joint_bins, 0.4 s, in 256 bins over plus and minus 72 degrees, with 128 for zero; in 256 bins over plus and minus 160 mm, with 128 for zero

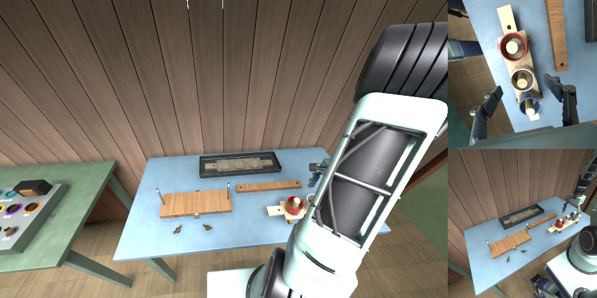R joints 32 26 -14 118 10 38 -144, 332 -296 125, 0 0 -100, 100 2 0, 103. Torso joints 375. Base. Camera 3 128 718, 74 -6 -67, -8 -100 0

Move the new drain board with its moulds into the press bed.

130 141 130 129 135 115 122 191 128 128 128 128
